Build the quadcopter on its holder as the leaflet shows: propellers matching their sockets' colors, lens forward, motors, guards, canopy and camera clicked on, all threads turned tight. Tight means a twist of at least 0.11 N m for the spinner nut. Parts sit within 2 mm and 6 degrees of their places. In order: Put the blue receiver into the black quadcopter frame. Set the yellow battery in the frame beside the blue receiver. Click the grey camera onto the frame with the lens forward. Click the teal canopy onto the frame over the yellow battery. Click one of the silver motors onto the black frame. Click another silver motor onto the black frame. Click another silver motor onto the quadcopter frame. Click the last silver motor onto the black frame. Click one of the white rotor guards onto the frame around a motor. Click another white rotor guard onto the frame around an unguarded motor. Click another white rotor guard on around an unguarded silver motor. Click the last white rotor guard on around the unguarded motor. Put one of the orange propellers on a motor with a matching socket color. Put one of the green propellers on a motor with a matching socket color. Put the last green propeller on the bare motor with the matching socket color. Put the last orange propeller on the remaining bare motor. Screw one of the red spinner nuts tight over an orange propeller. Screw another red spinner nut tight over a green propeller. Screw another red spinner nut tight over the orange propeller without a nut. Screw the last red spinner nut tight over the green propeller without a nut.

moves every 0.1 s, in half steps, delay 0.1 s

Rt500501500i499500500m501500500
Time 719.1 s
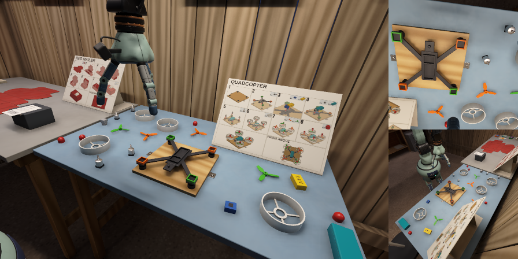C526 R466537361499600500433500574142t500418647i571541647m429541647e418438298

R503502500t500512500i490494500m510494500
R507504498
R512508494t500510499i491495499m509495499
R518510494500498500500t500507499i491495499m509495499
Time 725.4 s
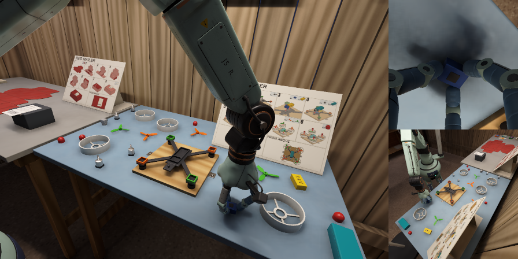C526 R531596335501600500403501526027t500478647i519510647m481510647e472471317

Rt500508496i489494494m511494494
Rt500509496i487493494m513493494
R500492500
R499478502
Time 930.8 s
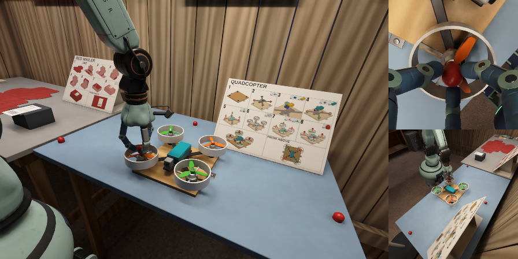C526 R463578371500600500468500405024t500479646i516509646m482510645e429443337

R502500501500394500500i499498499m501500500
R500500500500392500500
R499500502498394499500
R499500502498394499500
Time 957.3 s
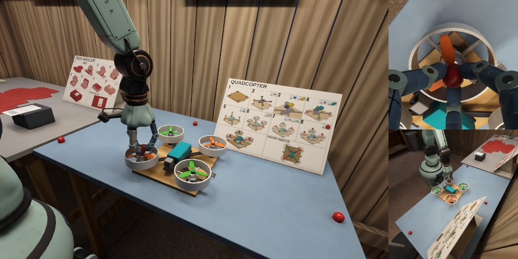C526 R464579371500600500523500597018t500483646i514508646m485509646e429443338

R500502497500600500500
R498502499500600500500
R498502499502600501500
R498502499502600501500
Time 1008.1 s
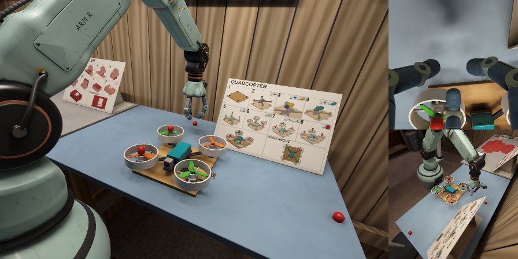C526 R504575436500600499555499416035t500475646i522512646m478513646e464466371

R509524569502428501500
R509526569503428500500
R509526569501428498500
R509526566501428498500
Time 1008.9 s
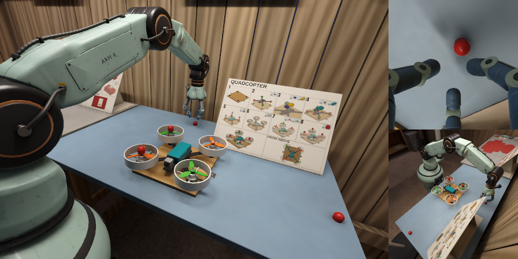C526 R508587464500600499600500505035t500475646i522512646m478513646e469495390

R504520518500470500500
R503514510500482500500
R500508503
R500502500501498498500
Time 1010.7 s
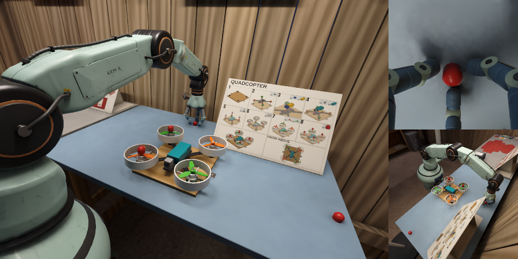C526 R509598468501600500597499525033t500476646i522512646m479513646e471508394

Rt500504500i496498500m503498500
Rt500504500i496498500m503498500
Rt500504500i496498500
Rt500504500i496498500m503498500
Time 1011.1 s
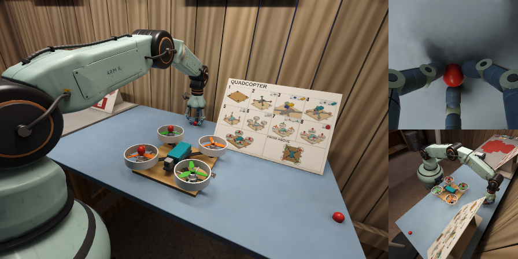C526 R509598468501600500597499525023t500481646i517510646m482510646e471508394

Rt500502499i497498499m503498499
Rt500507496i490494494m510494495
Rt500513494i483490490m516491491
R500492500t500514493i482490489m518490490
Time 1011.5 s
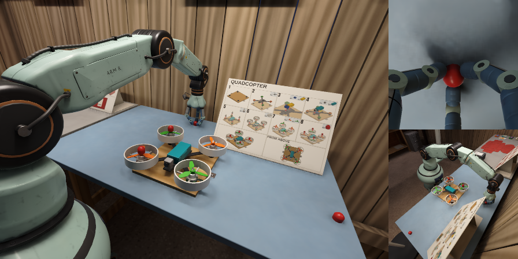C526 R509598468501600500597499525019t500483646i515508646m484509646e471508394

R500478500
R501460496500488500500
R500442490500468500500
R500434477499450502500i483490490
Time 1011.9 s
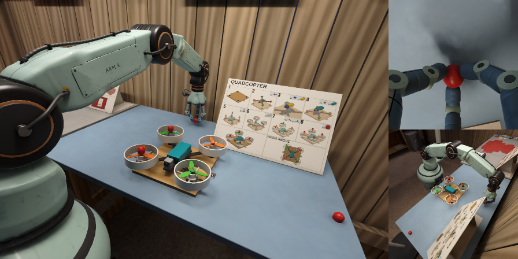C526 R509592467501600500595499531018t500484646i514508646m484509646e470505393

R501432460499436502500
R503442444500428500500
R502458430498424499500
R502474420497424500500
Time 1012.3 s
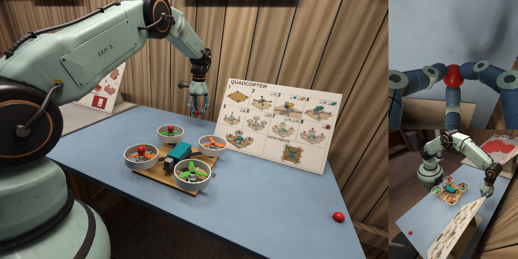C526 R509578457500600501569499573018t500484646i515508646m484509646e469488386

R503486416497424500500
R504492414497426500500
R509494415497426500500
R513496416498424499500
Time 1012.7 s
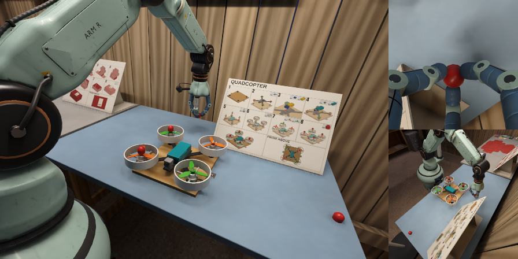C526 R510575439500600500518500598018t500484646i515508646m484509646e468472376

R516496416498424499500
R519496415497424500500
R522496418497426500500
R525496417497424500500
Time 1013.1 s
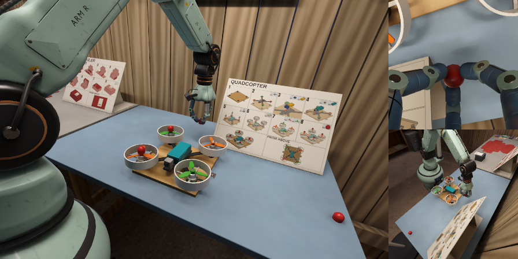C526 R514574420500600500462500592018t500484646i515508646m484509646e467463366

R526496419498424499500
R528496423498428499500
R526498429497434500500
R523500439497442500500
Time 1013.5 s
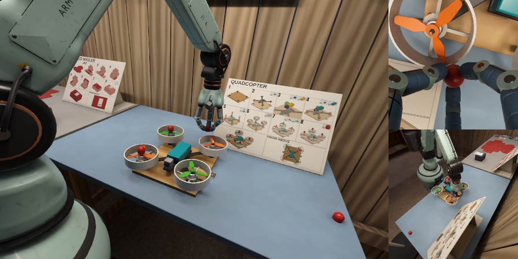C526 R519574403500600501419500559018t500484646i515508646m484509646e468457357

R518502455498454499500
R512504469500468500500
R508504481500482500500m518491490
R503504490498490499500
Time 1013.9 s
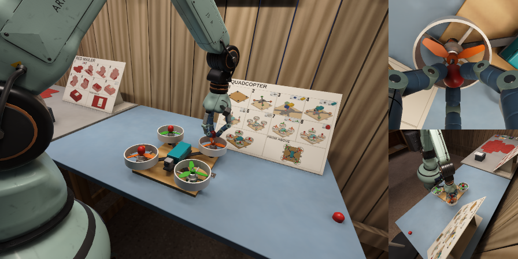C526 R523574393500600501405500531018t500484646i515508646m484509646e469456353

R501504496498494499500
R501502498
R501502498
hold
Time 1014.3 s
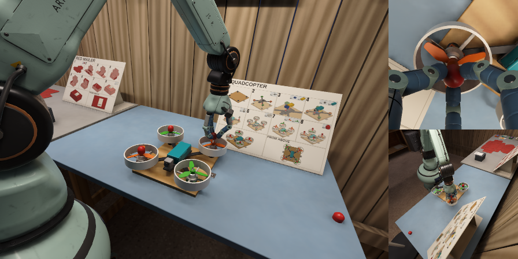C526 R523575392500600500404500527018t500484646i515508646m484509646e469456353

R500500500
hold
R502502501
R500506503
R500508503
hold
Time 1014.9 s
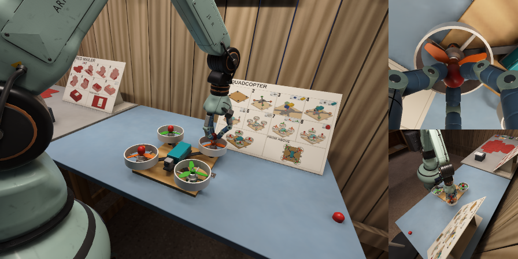C526 R523576393500600500404500528018t500484646i515508646m484509646e469456353

R500504500
R500508500
R500510500
R500510500
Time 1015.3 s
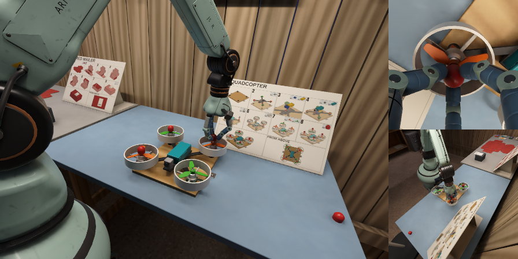C526 R523577393500600500404500528018t500484646i515508646m484509646e470457354

R500510500
R500508500
R500506500
hold
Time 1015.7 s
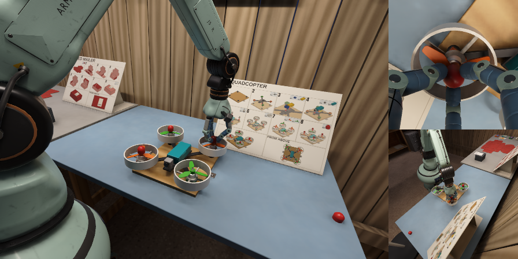C526 R523579393500600500404500528018t500484646i515508646m484509645e471457354

hold
R500506500500514500500
R500506500500534500500
R500506500500566500500
R498506499502594501500
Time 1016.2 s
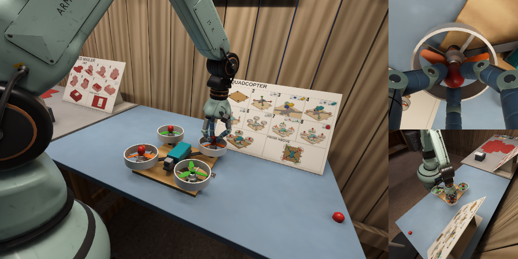C526 R523579393500600500411500545018t500484646i515508646m485509645e471457354

R498506499502606501500
R498506499499608502500
R497506500499606502500
R497506500500608500500
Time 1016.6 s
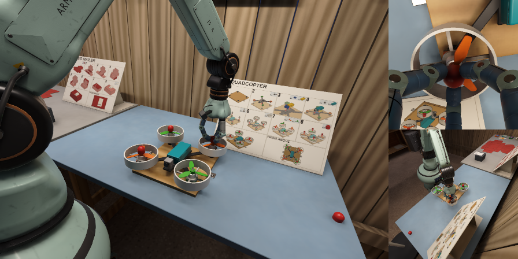C526 R523579393500600500468500595018t500484646i515508646m485509645e471457354

R498506499502608501500
R498506499502608501500
R499506502500608500500t500512494i482492490
R499506502500608500500
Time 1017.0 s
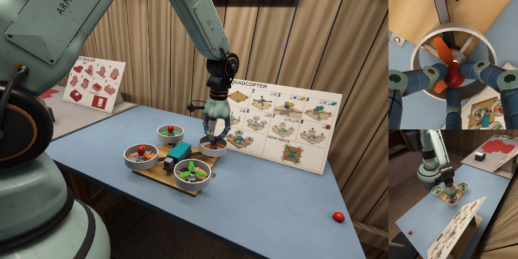C526 R523579393500600500547500588018t500484645i515508646m485510645e471457354

R499506502500608500500
R500506500502608501500
R500506500502608501500
R500506500500606500500
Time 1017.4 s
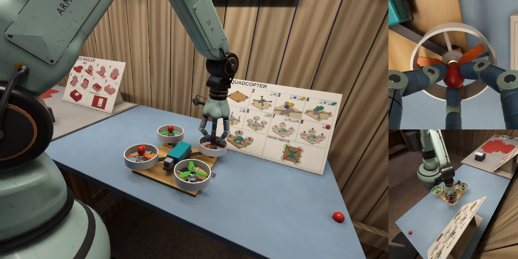C526 R523579393500600500596500527018t500484645i515508646m485509645e471457354

R499506502500608500500
R499506502502608501500
R500506500502606501500
R500506500500608500500
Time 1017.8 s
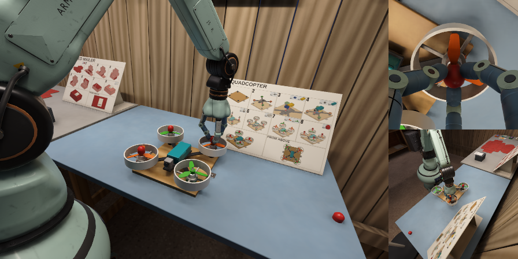C526 R523579393500600500586500449018t500484645i515508646m485510645e471457355

R500506500500608500500
R500506500502606501500
R500506500502608501500
R500506500500608500500
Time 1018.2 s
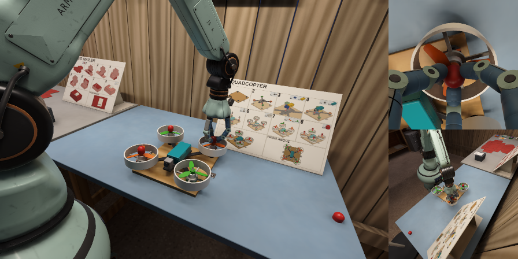C526 R523579393500600500523500403018t500484645i515508646m485510645e471457355

R500506500500608500500
R500506500502606501500
R500506500502584501500
R498506499499560502500i481492490m516489490
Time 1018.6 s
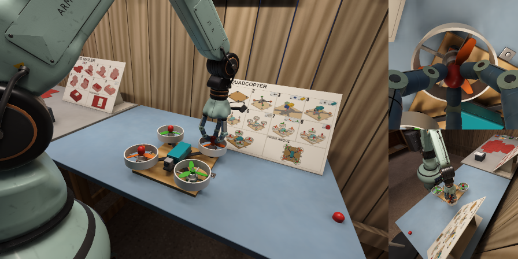C526 R523579393500600501448501415018t500484645i515508646m485510645e471457355

R498506499499534502500
hold
R500506500500502500500
hold
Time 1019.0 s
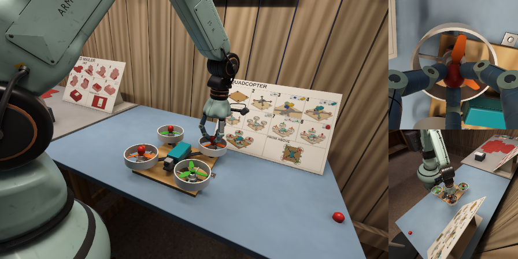C526 R523579393500600500431500427018t500484646i515508646m485509645e471458355

Rt500509496i486494493m513493494
Rt500503499i495498498m505497498
R497504500500498500500t500499500i501500500m499500500
R498502499500492500500t500497500i503501500m497501500
R498500499500482500500t500497500
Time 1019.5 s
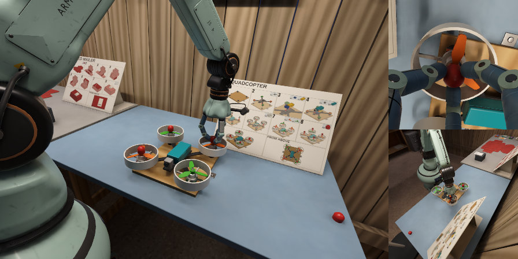C526 R523579393500600500432500426021t500482646i516509646m483509645e471457355

R498498499500448500500i501501500
R498498499500412500500m501500500
R500500500498396499500
R500500500498394499500
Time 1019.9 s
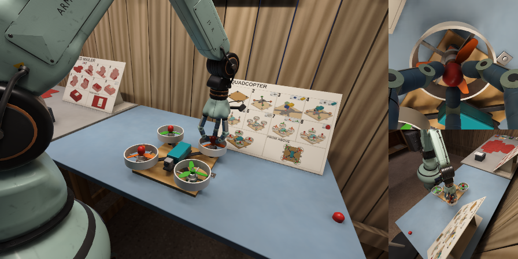C526 R523579393500600500474500404025t500480646i518510646m482510645e471457354

R500500500500394500500
R500500500500394500500t500499500i501501500m499500500
R500500500500394500500t500498500m499501500
R500500500499394502500i502501501m498501501
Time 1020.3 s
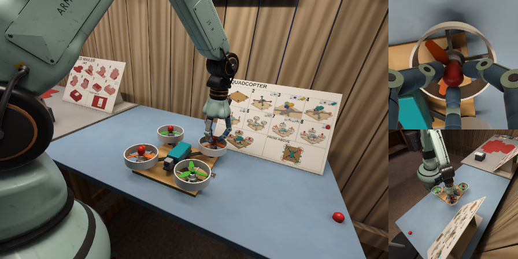C526 R523579393500600500552500414025t500479646i518510646m483510645e471457354

R500500500498394499500
R500500500500394500500t500499501
R500500500500394500500
R500500500500394500500i500501500m499501500
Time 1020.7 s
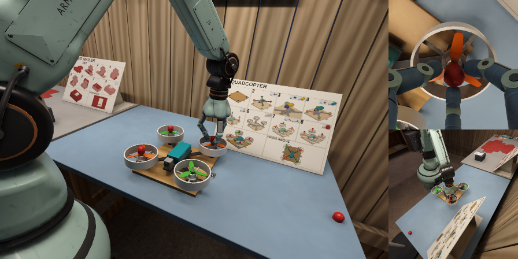C526 R523579393500600500598500478028t500478647i520511647m481511646e471457354

R500500500498394499500
R500500500498394499500
R500500500499394502500
R500500500499394502500
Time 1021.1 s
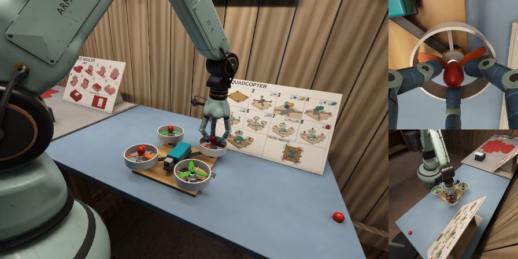C526 R523579393500600500583500555030t500477647i519512647m480512646e471457354

R500500500500392500500
R500500500500392500500
R500500500498394499500
R500500500498394499500
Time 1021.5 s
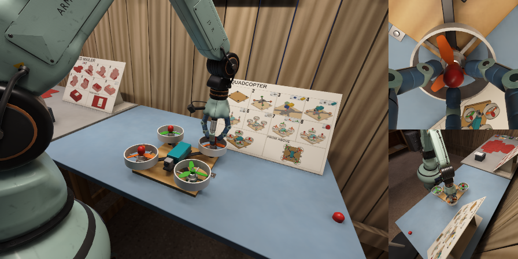C526 R523579393500600500516500599030t500477647i519512647m480512646e471457354

R500500500500396500500
R500500500500394500500
R500500500500394500500
R500500500498392499500
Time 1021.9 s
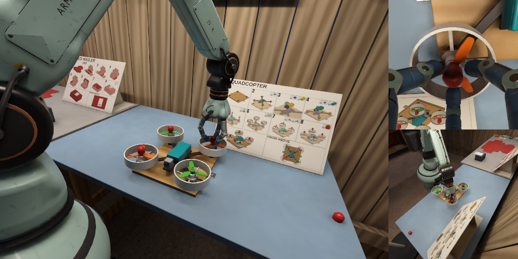C526 R523579393500600500441500581030t500477647i519512647m480512646e471457354

R500500500498392499500
R500500500500394500500
R500500500500392500500
R500500500500400500500
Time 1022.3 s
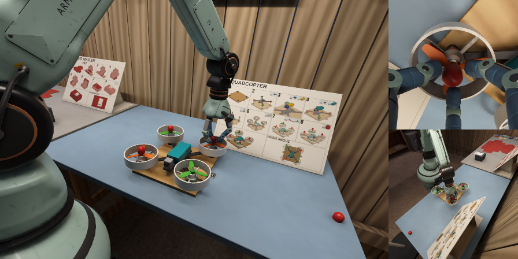C526 R523579393500600500401500512030t500477647i519512647m480512646e471457354

R500500500500422500500
R500500500498450499500
R500500500500472500500
R500500500500488500500
